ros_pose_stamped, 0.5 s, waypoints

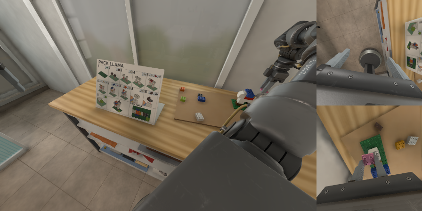R 127 -850 141, 0 0 -100, -43 90 0, 31. L 608 169 302, 0 0 -100, 0 -100 0, 110. Base. Head -39 43. Camera 114 -53 488, 57 -46 -68, -63 -78 0
right_pose: {position: {x: 0.1268, y: -0.8499, z: 0.1412}, orientation: {x: -0.220, y: 0.975, z: -0.001, w: 0.001}}
right_gripper: {position: 0.0310}
left_pose: {position: {x: 0.6083, y: 0.1686, z: 0.3024}, orientation: {x: 1.000, y: 0.000, z: 0.001, w: 0.000}}
left_gripper: {position: 0.1100}
base: {forward: 0.0000, left: 0.0000, turn_left: 0.000}
head: {pan: -0.683, tilt: 0.750}

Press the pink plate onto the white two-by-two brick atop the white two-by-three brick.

right_pose: {position: {x: 0.1210, y: -0.8309, z: 0.1371}, orientation: {x: -0.283, y: 0.959, z: -0.002, w: 0.001}}
right_gripper: {position: 0.0001}
left_pose: {position: {x: 0.6084, y: 0.1690, z: 0.3023}, orientation: {x: 1.000, y: 0.000, z: 0.002, w: 0.001}}
head: {pan: -0.680, tilt: 0.750}
